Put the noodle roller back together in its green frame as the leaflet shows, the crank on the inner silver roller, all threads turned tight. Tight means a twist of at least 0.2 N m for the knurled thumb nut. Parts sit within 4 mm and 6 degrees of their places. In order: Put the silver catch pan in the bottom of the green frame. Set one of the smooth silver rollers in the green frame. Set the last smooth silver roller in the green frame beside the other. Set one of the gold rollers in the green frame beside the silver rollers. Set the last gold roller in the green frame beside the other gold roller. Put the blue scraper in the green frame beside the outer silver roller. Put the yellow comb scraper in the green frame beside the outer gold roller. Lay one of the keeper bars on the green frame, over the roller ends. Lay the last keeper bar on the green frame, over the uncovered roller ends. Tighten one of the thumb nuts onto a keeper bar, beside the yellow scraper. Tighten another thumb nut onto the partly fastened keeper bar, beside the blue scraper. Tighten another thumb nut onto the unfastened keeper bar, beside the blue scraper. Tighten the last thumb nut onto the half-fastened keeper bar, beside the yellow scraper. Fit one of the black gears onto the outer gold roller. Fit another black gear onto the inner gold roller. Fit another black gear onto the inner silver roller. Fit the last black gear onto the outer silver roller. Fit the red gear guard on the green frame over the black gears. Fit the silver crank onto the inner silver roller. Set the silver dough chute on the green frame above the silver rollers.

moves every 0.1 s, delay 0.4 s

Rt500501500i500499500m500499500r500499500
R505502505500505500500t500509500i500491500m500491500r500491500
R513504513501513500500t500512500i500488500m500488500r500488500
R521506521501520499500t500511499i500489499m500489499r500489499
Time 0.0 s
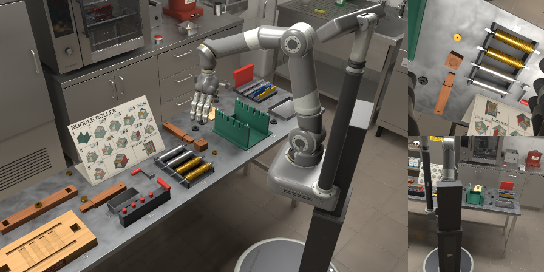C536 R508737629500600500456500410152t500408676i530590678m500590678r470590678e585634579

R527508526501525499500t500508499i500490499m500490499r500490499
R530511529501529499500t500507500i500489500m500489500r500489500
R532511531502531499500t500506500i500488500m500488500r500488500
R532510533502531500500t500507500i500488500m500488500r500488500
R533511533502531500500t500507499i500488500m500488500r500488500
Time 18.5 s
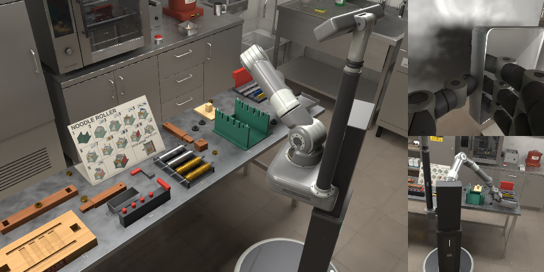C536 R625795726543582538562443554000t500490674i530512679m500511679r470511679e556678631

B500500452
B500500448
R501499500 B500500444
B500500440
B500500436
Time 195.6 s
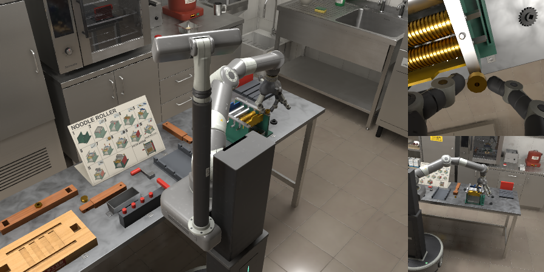C536 R587772684500600500587500550029t500473675i530612667m500525677r470611669e523691609

R500499499500449500500r500511491
R500499500500449500500i500504496r500511491
R500500501500449500500
R500500500500449500500t500504500m500497500r500505495
R500500499500449500500
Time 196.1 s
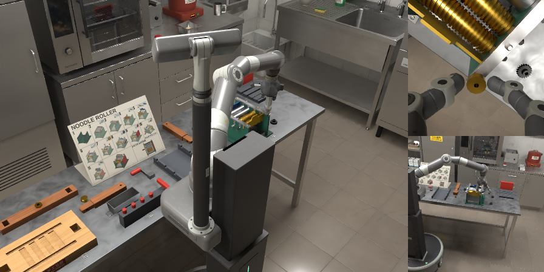C536 R587772684500600500506500600030t500472676i530621660m500525677r470613666e528687606

R500499499500453500500t500504500m500496500e505497497
R500499500500471500500t500501500i500504496m500498500r500503497
R499500501500490500500t500508497i500502498m500487496r500502498
Rt500515494i500498501m500477491r500499501
Rt500518493i500495504m500475489r500495504
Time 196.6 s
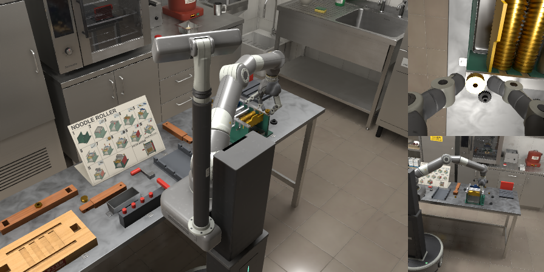C536 R587772684500600500420500560027t500474676i530620661m500524677r470621660e534683603

Rt500517494i500494505m500478491r500493505
Rt500511497i500495504m500486495r500492506
R500499500500512500500t500506499i500495503m500494498r500492505
R500500500500533500500t500505499r500492505
R500500500500547500500r500496503
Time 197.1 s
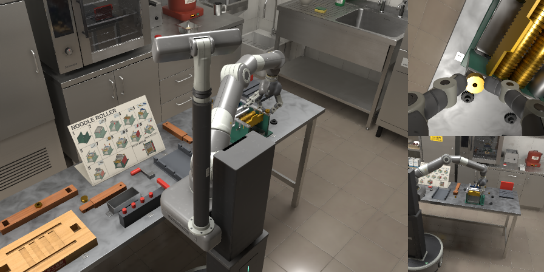C536 R587772684500600500407500537020t500476675i530615665m500519677r470617663e534683603

R500500500500551500500t500507498m500491497r500495503
R500500500500552500500m500490497
R500500499500551500500t500508497m500489496r500499500
R500500499500551500500t500508497m500488496r500499500
R500500499500551500500t500509497m500486495r500498501
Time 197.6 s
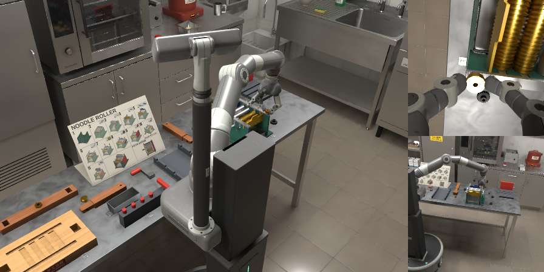C536 R587772684500600500439500579021t500476675i530602674m500521677r470607671e531685604

R500500499500551500500r500496502e489510508
R500500499499552500500r500496502
R499500499499551500500
R500500499500551500500t500507498m500487496r500497501
R500500498500551500500
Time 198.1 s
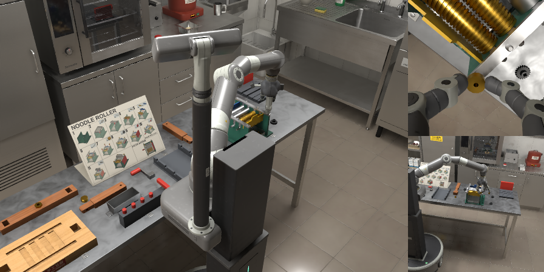C536 R587772684500600500522500597020t500477675i530602674m500521677r470602673e527687606

R499500498500551500500r500497501
R499500499500552500500m500488496r500497501
R499500498500552500500t500506498m500489496
R499500498500551500500t500505499m500490497e492512506
R499500499500551501500
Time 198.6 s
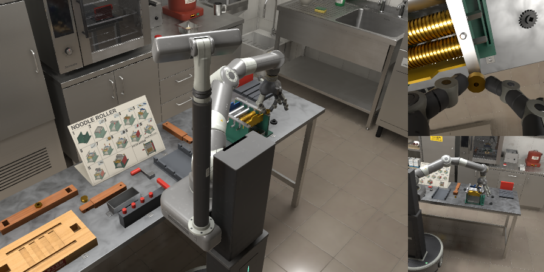C536 R587772684500600500594500535020t500478675i530602674m500521677r470597675e523692609

R499500499500551500500m500491497
R499500499500551500500t500504498m500492497
R499500499500551500500t500502499i500503498m500496499
R499500499500551500500t500501500i500501500m500501500e495515505
R499500500500528500500t500499500m500502500
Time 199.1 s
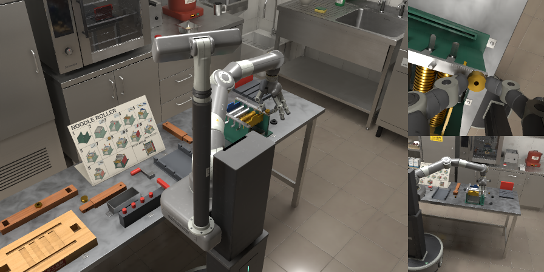C536 R587772684500600500574500433020t500477676i530602674m500521677r470594676e518699613

R500500500500486500500t500498500m500503500
R501500499500457500500t500497500m500503500
R501500499500448500500t500497500r500502499
R499500500500448500500i500504498m500501500r500506497
R500499500500449500500t500498500i500507496r500510495e505490496
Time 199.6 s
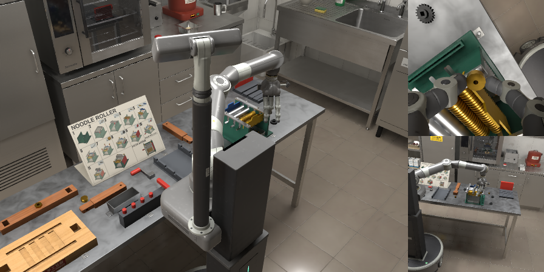C536 R587772684500600500513500401024t500476676i530602674m500523678r470594676e517703614

R500499500500449500500i500512492r500518490
R500500500500449500500i500512492m500501500r500520488
R500499500500449500500i500508494r500517488
R500500499500449500500i500506495r500510492
R499499500500449500500i500505496r500505496
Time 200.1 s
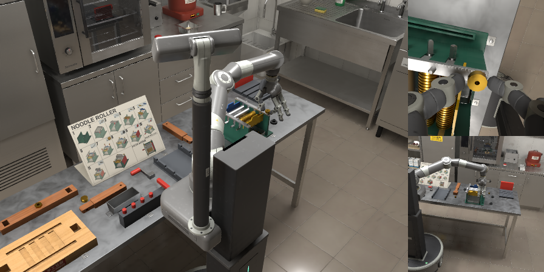C536 R587772684500600500589500455029t500473676i530607671m500525678r470602673e520697611

R500499500500449500500e507493496
R500499500500449500500i500505496
R500500499500449500500i500505495r500505496
R500500499500449500500i500505495r500504496
R500500500500449500500r500503497
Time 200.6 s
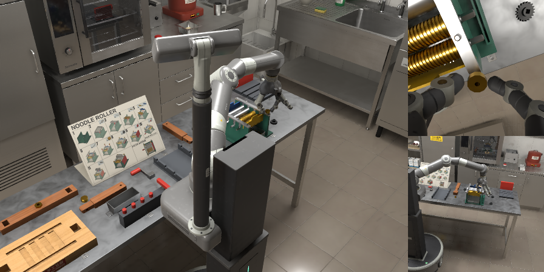C536 R587772684500600500591500541031t500472676i530616665m500526678r470618663e523691609

R500499500500449500500i500503497
R500500500500449500500
R500500500500449500500i500503497e506497497
R500499500500449499500i500507494
R499500500500449499500t500505500i500507494m500496501
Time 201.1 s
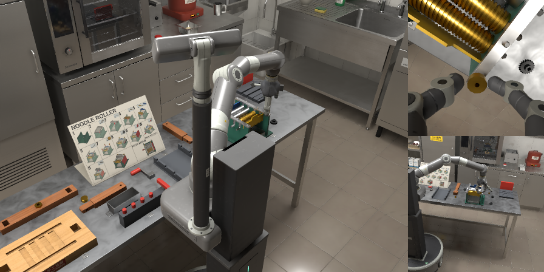C536 R587772684500600501516500599031t500472676i530619662m500526678r470624657e528687606

R500500499500449500500
R501500499500461500500t500501500m500499500
R500499500500482500500t500507498i500499500m500491497r500498502
Rt500501500i500500499m500498500r500500501
R499500500i500501499m500499500
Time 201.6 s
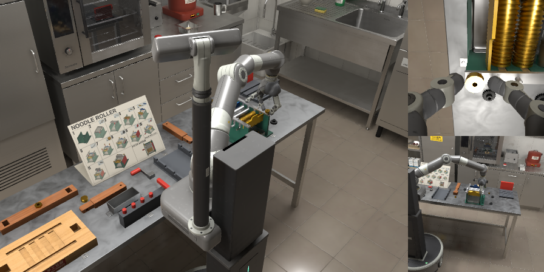C536 R587772684500600500426500567030t500472676i530622660m500526678r470625657e532684603

Rt500505498i500499501m500495498r500498501
Rt500508497i500495505m500489496r500494505
Rt500507498i500493506m500491497r500491507
R499500501t500507498i500492506r500492506
Ri500492506r500495504
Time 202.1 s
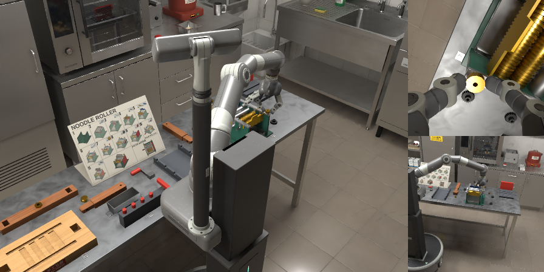C536 R587772684500600500407500537024t500475676i530624657m500522678r470625657e534683602

Ri500492506r500498501
Ri500492505
Rt500506498i500492505m500493498
R499500500500503500500i500492505r500502498
R499500500500521500500i500492505
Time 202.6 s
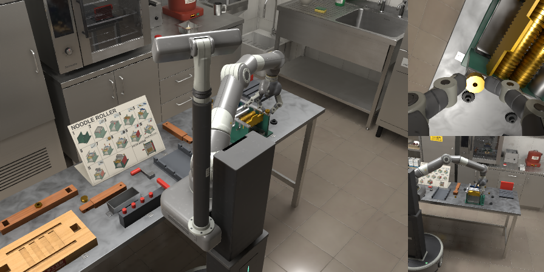C536 R587772684500600500407500538021t500476676i530615665m500520677r470609670e534683602

R499500501500541500500i500492504
R499501500500550500500i500495502
R500500500500552500500i500497501m500494498
R500500500500552500500i500497501
R500500500500551500500i500498501r500507496
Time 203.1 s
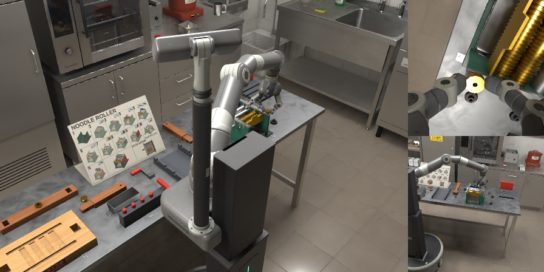C536 R587772684500600500413500550021t500476676i530603672m500520677r470602674e533683603

R500500500500551500500e489508506
R500500500500551500500
R500500499500551500500i500499501m500492497r500503498
R500500499500551500500
R500500499500552500500m500491497
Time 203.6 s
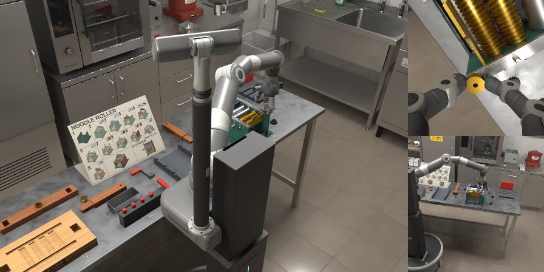C536 R587772684500600500493500600021t500477675i530597675m500521677r470602674e529686605

R500500499500551500500t500505499i500499500m500489497
R500500498500551500500t500506498e491511506
R500500498500551500500i500499500m500488496
R499500499500551500500m500489497
R499500498500551500500t500504499m500491497
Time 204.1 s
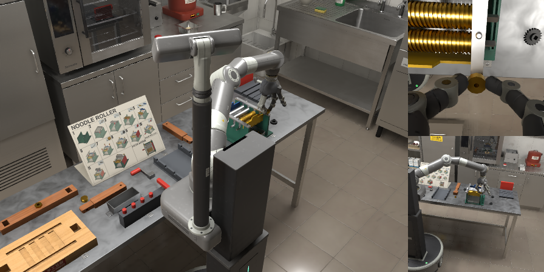C536 R587772684500600500580500560021t500478675i530596676m500522677r470606672e524690609

R499500498500552500500t500503499
R499500498500552500500i500501499m500492498r500503498e493512505
R499500499500551500500t500503499i500502499m500493498r500504497
R499500499500551500500t500502499m500495498r500503498
R499500499500551501500t500501500i500501500m500498500r500501500e495514503
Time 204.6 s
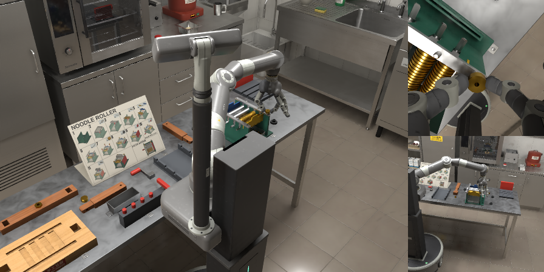C536 R587772684500600500591499458021t500478675i530594676m500522678r470605672e519697612

R499500499501544501500t500499500i500499501m500501500r500501500
R499501500500507500500t500499500i500498501m500503500
R499500500500469500500t500497500m500503500
R500500500500451500500r500499501
R501499499500448500500
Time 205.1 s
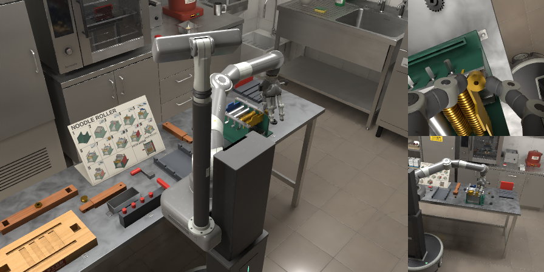C536 R587772684500600500525500403022t500476676i530596675m500522678r470606672e517703614

R500499499500448500500t500498500i500513494r500508494e504490496
R500499500500449500500i500516491r500510493
R500500500500449500500i500517490m500501500r500511492
R500500500500449500500t500499500i500514490r500511491
R500500499500449500500i500512491
